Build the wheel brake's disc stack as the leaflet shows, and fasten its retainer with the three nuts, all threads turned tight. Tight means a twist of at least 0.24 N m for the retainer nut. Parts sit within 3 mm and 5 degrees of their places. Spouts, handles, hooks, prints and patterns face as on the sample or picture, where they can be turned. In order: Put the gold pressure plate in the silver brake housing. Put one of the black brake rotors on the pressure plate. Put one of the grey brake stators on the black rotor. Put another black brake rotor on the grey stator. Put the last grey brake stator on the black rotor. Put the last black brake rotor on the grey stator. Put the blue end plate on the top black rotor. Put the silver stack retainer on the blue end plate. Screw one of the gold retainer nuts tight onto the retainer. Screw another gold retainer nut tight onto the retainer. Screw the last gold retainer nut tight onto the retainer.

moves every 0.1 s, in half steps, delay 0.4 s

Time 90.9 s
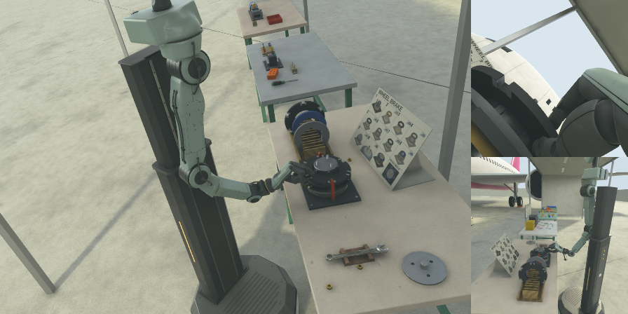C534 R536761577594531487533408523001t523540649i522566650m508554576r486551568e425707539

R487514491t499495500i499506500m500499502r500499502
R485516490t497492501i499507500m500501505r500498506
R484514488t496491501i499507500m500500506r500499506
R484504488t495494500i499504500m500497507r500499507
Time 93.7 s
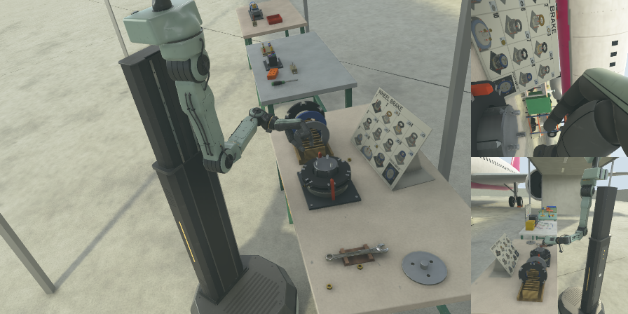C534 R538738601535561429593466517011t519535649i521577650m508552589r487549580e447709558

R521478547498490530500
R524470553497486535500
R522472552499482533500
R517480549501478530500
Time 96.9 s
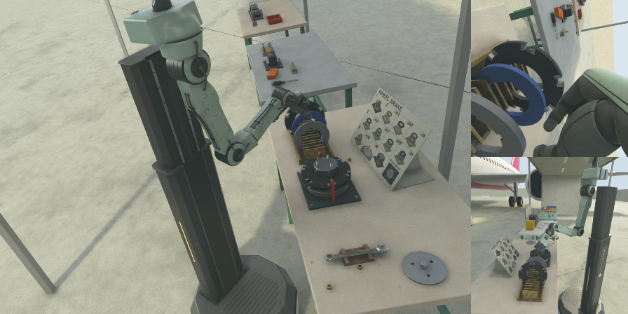C534 R549731658564576508491497600011t519535649i521577650m508552590r487549580e458708566

R498536499t500501500i500499500m499500500r500499500
R498536499t501504499i501496499m500500499r500500499
R500534500t501509498i502492498m500500497r500500497
R500528500t500497501i500503501m500500501r500500501
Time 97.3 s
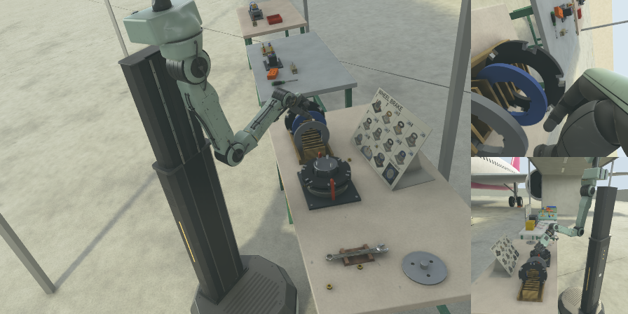C534 R549734658564577508491497600008t519537648i521575650m508552589r487549580e458708566

R500524500
R498524499t500493502i498506502
R500512500t500497501
R500504500i499500500
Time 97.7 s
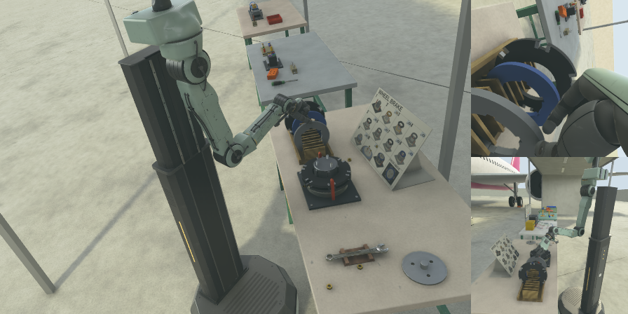C534 R549741658564576508491497600000t520543647i522570648m508552587r487548577e457708565

hold
hold
hold
Rt500506500i501495500
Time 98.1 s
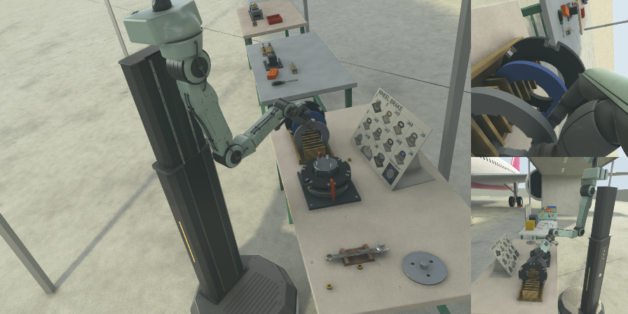C534 R549745658564577508491497600009t519536649i521577651m508552589r487548580e457708565

Rt500507500i501494500
Rt500507500i501494500
Rt500506500i501494500
Rt501506498i501493498
Rt502518493i503482493m500500497r500501497
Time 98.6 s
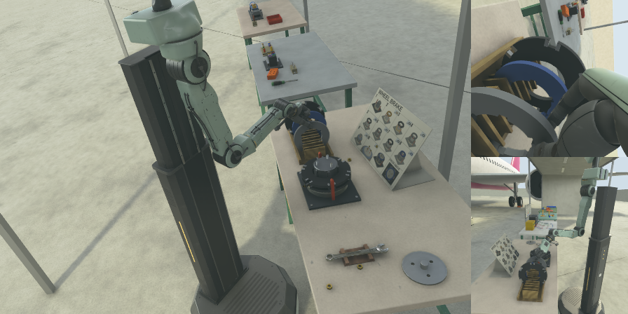C534 R549745658564577508491497600003t520540649i521572651m508552589r487548580e457708565

Rt503529487i505471486m500500496r500500496
Rt504533485i506469485
R500498500m500500496r500500496
R500494500m500500496
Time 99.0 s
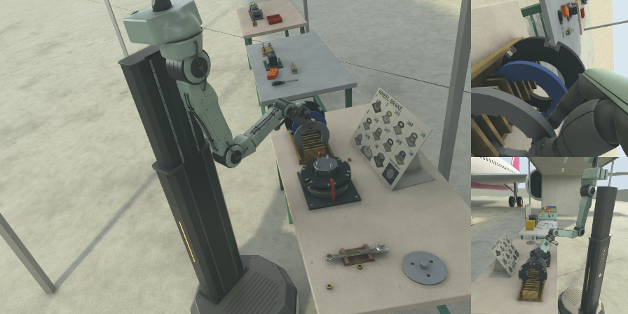C534 R549745658564577508491497600000t520543649i522569650m508552589r487548579e457708565

R500486500i506469485m500500496r500500497
R500474500m500500496r500501497
R499458502
R497444500t503532486m500500496r500501497
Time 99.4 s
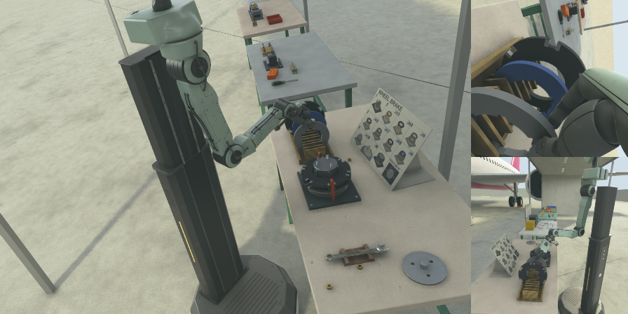C534 R549745658564577508491497600000t520544648i522569650m508552584r487549574e457708565

R499430494500502500500
R500422486500504500500m500501497r500501497
R502420470500510500500
R503428448500518500500
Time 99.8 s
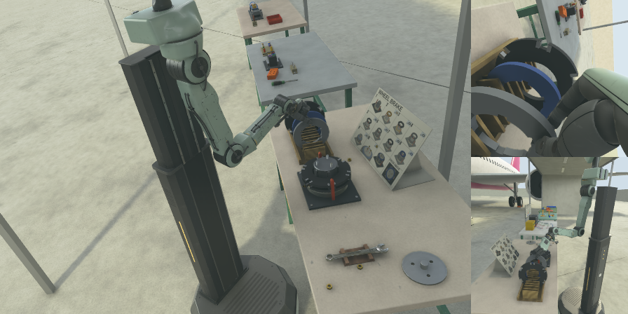C534 R549737658564577508491497600000t520544648i522569650m508552579r487549571e457708565

R504438432498526499500m500501499r500501499
R506446419498530499500
R508450413500532500500
R506454411499534502500
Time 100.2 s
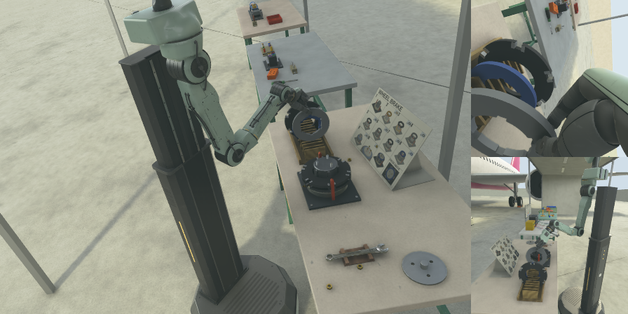C534 R549721651564577503499497600000t519544648i522568650m508553577r486550568e458708565

R507458414500534500500
R508464420502532497500
R506476429506530492500
R504488439510528490500
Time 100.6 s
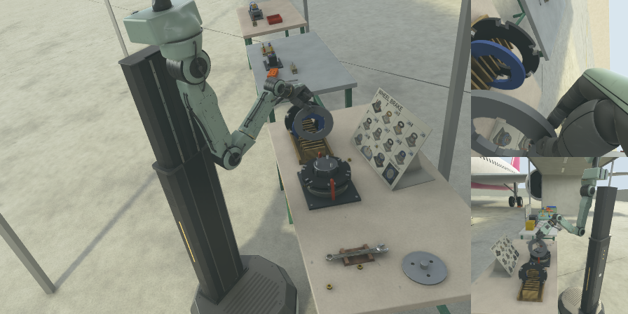C534 R551710632563577489522497597000t519544648i522568650m508554576r486551568e455709562

R503498448515528486500
R503506453519528484500
R504510456519526484500
R503510458519524484500t506531486
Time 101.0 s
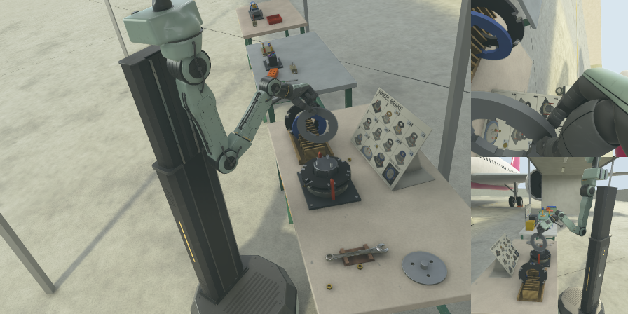C534 R552705616562575479543490590000t519544648i522568650m508554576r486551568e449709557

R503510458520524482500
R503510458518524481500
R502510460518524481500
R502510460520524482500
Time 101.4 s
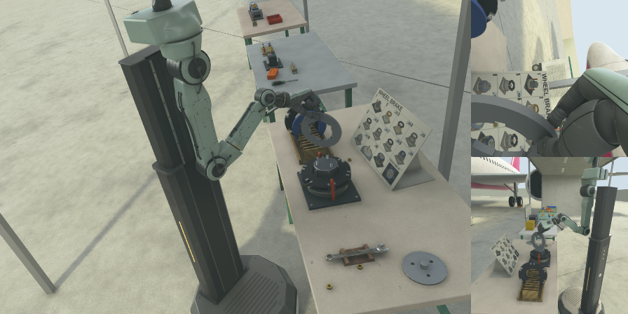C534 R553706607566572477556474579000t518544648i522568650m508554576r486551568e440710550

R502510462519524484500
R501508467516520484500t508531487
R503506475512516489500
R502502484509512491500t510531487
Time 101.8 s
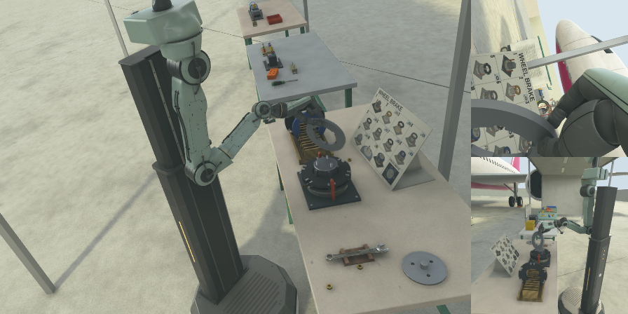C534 R554709597571566475565453560000t517545648i522568650m508554576r486551568e428708542

R499498492
R498498496
hold
Rt511531486
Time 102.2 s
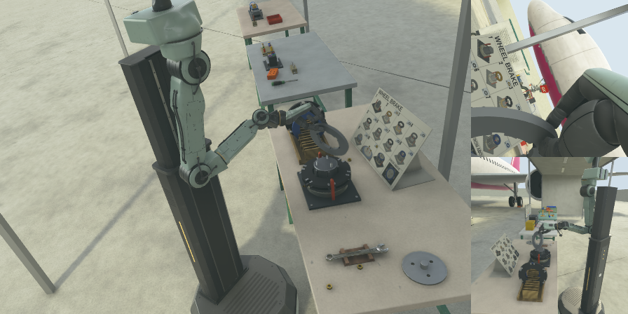C534 R555711591573563472567442546000t516545648i523568650m508554576r486551568e425707539

R500496500501500498500
hold
hold
R502506504
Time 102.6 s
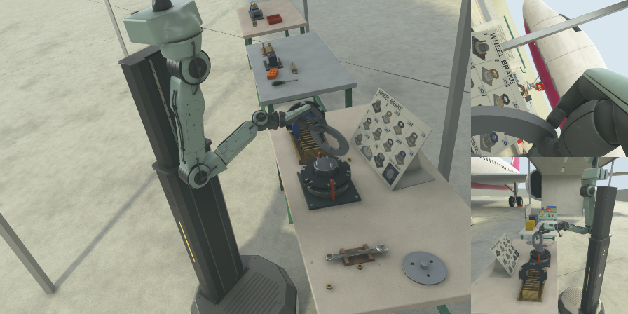C534 R555711590573562472567442546000t516545648i523568650m508554576r486551568e425707539

R507518507t512531486
R515534510
R519546511503500500500
R513548509
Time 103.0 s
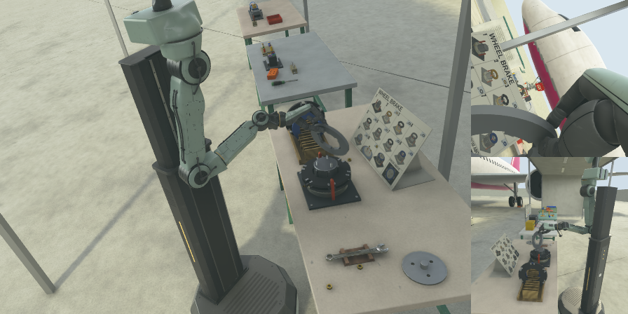C534 R556712591573562472567441545000t517545648i523568650m508554576r486551568e425707539

R503542502
R486534492502500497500
R472528480505500493500
R464524475506500492500
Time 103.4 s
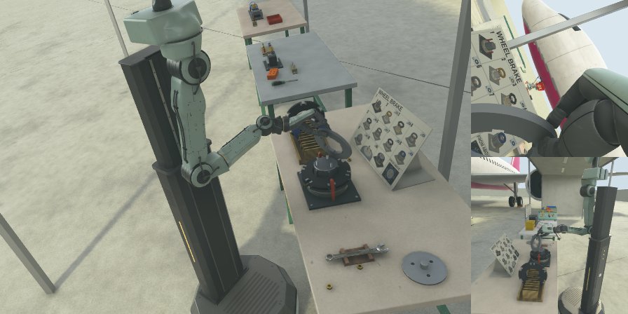C534 R559721593573562472567441545000t518545648i523568650m508554576r486551568e427708541

R464524472507500490500t512531486
R468524475508500489500
R474524482509500487500
R477524484512500484500
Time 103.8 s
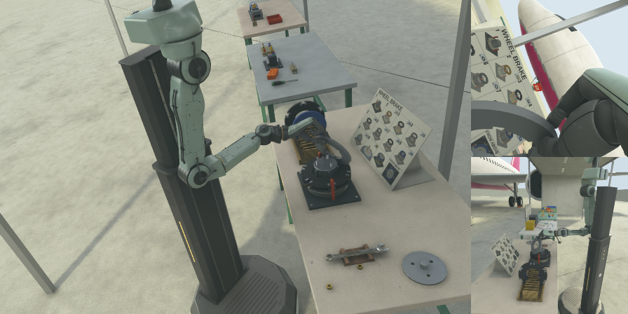C534 R555728589576560474565437543000t519544648i523568650m508554576r486551568e422706537

R480522486513500482500
R482522487513500482500
R482524487511500481500
R482524487512500479500
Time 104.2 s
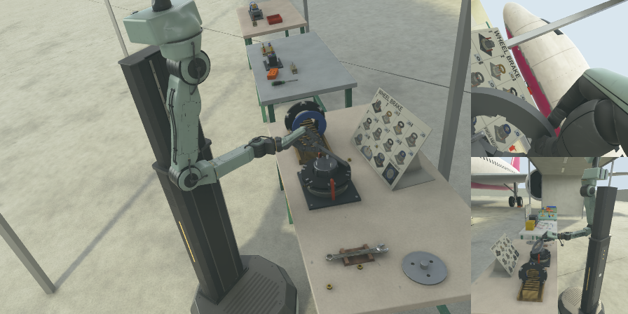C534 R548733585581554478558428539000t522544648i522568650m508554576r486551568e416704533

R484524488515500479500
R485524490515500479500t507532486
R487524491513500482500
R487522491510500485500
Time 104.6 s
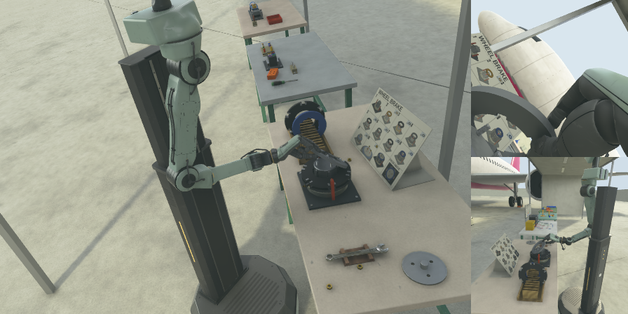C534 R545738582589543483547417532000t522544648i522568650m508554576r486551568e415703533

R487522491508502489500
R487522491507502490500
R487520494506500492500
R489520495505500493500
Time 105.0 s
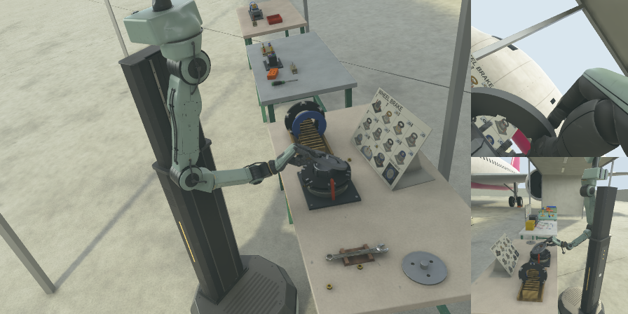C534 R542744581594532487534409524000t522544648i522568650m508554576r486551568e419705535

R490518493503500495500
R492516494502500497500t505532486
R492516494
R493516495
